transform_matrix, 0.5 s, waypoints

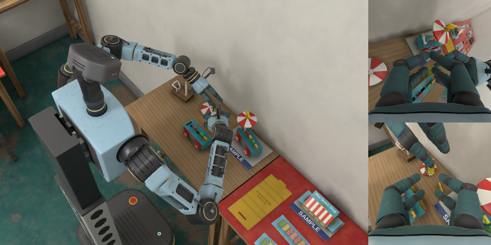R 516 -91 148, 47 67 -57, 82 -58 0, 33, tips 19 -25 131, 19 25 131, -19 18 130, -19 -18 130. L 560 -48 175, 25 -77 -59, -44 -63 64, 0, tips 19 6 130, 19 -7 130, -19 -10 131, -19 12 131. Base. Camera -230 -840 1578, 35 46 -81, 78 -63 -2
right matrix: 0.330 0.818 0.471 0.516 0.470 -0.575 0.670 -0.091 0.819 0.000 -0.574 0.148; gripper: 0.033; thumb: 0.019 -0.025 0.131; index: 0.019 0.025 0.131; middle: -0.019 0.018 0.130; ring: -0.019 -0.018 0.130
left matrix: 0.863 -0.438 0.251 0.560 -0.099 -0.635 -0.767 -0.048 0.495 0.637 -0.591 0.175; gripper: 0.000; thumb: 0.019 0.006 0.130; index: 0.019 -0.007 0.130; middle: -0.019 -0.010 0.131; ring: -0.019 0.012 0.131
base: 0.000 0.000 0.000

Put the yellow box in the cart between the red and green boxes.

right matrix: 0.331 0.819 0.468 0.506 0.469 -0.574 0.671 -0.106 0.818 -0.003 -0.575 0.156; gripper: 0.032; index: 0.019 0.023 0.131; middle: -0.019 0.023 0.130; ring: -0.019 -0.023 0.131
left matrix: 0.863 -0.438 0.252 0.559 -0.099 -0.635 -0.766 -0.048 0.495 0.637 -0.591 0.175; thumb: 0.019 0.004 0.130; index: 0.019 -0.004 0.129; middle: -0.019 -0.006 0.129; ring: -0.019 0.007 0.129
